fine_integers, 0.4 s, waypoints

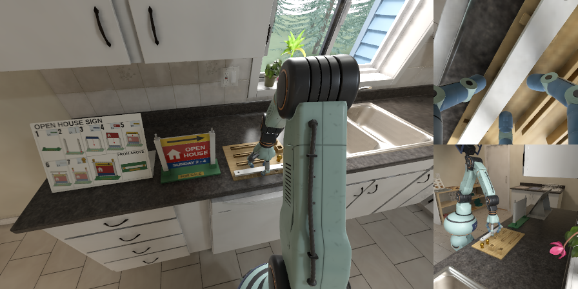R 331 -322 28, -1 1 -100, 90 -44 -1, 54, tips 0 -35 146, 31 18 146, -30 17 147. Base. Head -37 41. Camera 39 159 634, 60 -45 -66, -60 -80 0
33078,-32217,2820,-26575,-16593,67,5384,0,-3461,14642,3131,1799,14638,-2953,1691,14680,0,0,0,-6454,7198

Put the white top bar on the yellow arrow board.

33077,-32214,2843,-26584,-16600,60,3872,0,-2641,14641,2497,1478,14635,-2156,1220,14681,-13,-20,-1,-6434,7197
